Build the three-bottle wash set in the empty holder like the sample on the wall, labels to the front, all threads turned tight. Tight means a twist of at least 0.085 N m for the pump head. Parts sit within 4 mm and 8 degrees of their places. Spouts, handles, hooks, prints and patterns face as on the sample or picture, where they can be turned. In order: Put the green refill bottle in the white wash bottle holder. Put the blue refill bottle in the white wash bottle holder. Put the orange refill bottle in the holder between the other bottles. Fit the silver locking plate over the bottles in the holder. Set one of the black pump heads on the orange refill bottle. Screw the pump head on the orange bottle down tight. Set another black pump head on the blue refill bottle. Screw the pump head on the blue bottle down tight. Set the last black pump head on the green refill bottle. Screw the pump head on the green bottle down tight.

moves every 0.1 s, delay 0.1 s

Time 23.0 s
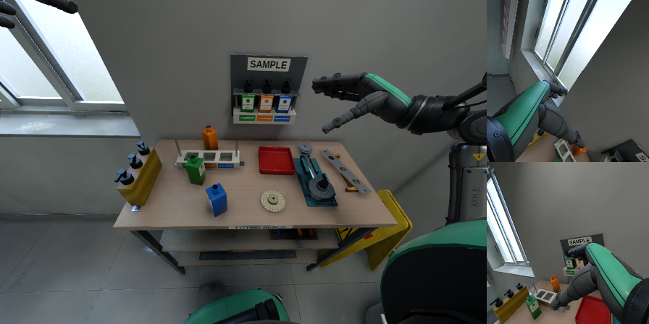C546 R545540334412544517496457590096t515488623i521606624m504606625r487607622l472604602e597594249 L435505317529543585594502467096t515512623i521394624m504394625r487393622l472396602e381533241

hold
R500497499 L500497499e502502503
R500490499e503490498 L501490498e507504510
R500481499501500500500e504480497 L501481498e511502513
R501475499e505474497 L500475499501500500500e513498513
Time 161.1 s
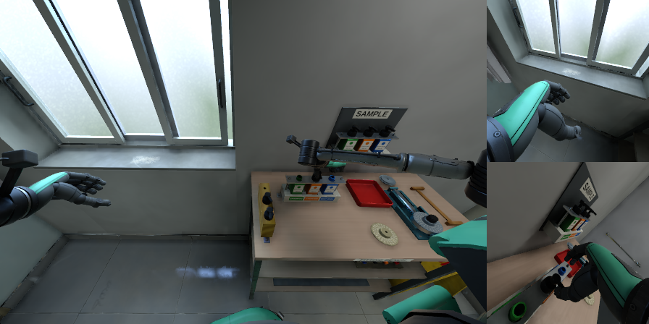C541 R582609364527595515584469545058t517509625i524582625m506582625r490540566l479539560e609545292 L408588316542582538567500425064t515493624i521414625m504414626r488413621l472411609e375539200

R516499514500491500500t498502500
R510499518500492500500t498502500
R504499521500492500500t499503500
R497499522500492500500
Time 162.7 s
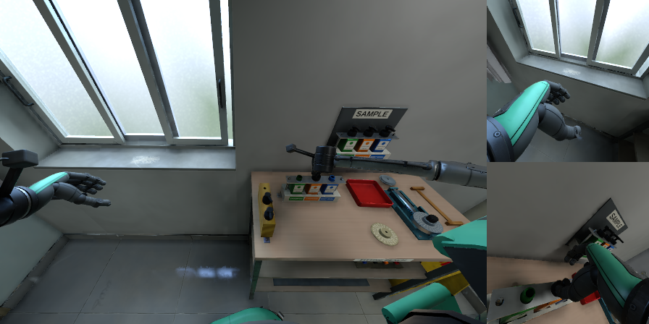C541 R576608369518595526551468580055t517512624i524582625m506582625r490540566l479539560e616542283 L408588316542582538567500425064t515493624i521414625m504414626r488413621l472411609e375539199

R521499502500490500500
R519499511500490500500t498499500
R514499517500491500500t498500500
R506499521500491500500
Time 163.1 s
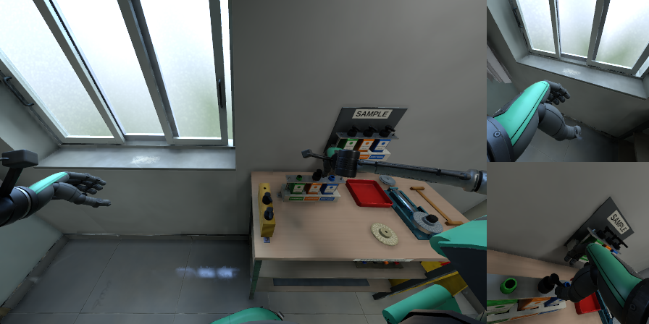C541 R583608370514595529538468587057t516510624i524582625m506582625r490540566l479539560e620540274 L408588316542582538567500425064t515493624i521414625m504414626r488413621l472411609e375539200

R498499522500491500500
R491499519500492500500t499502500
R486499516501492500500
R481499511501492500500t500503500
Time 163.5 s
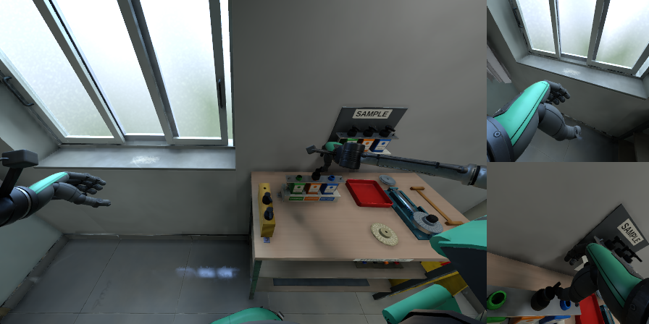C541 R583607378510595529527469591058t514509624i524582625m506582625r490540566l479539560e619540276 L408588316542582538567500426064t515493624i521414625m504414626r488413621l472411609e375539199

R479499506500492500500
R478499498500492501500
R480500492500492501500t502501500
R483500486500492500500
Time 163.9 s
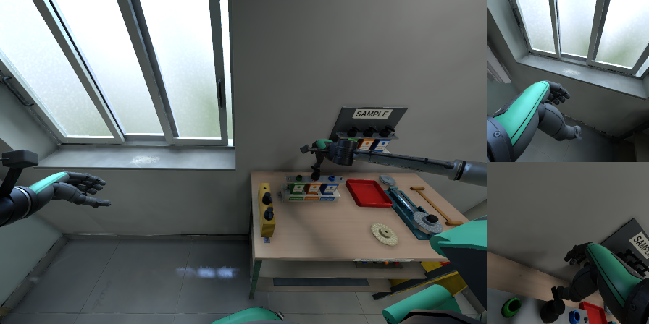C541 R575607381506595531516469594055t513512624i524582625m506582625r490540566l479539560e618541279 L408588316542582538567500425064t515493624i521414625m504414626r488413621l472411609e375539199

R488500482500491500500
R496499479500491500500t502499501
R503499478500491500500t501498501
R511499482500490500500
